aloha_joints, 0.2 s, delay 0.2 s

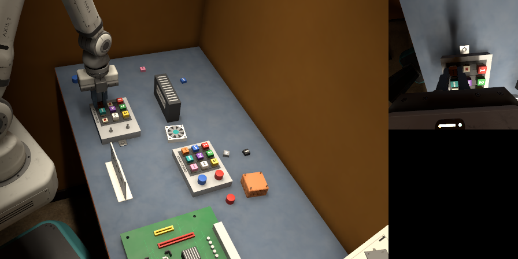R joints -14 25 136 0 20 -56, 410 85 50, -1 0 -100, 94 -34 0, 17. Torso joints 494. Camera -57 -707 880, 54 45 -71, 73 -68 12
[-0.239, 0.438, 2.368, -0.008, 0.342, -0.978, 0.16, 0.494]

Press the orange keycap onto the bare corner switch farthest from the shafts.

[-0.239, 0.436, 2.367, -0.008, 0.346, -0.978, 0.29, 0.495]
